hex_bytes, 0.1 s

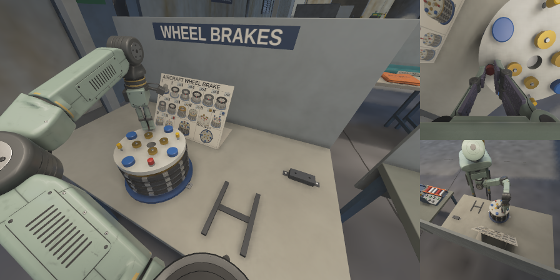R -237 324 486, -1 100 1, 19 1 -98, 16. Base. Head -8 40. Camera 510, 0 64 77, 100 0 0

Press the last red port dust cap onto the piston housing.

80180181B7FA80A7FFF25800800800800800
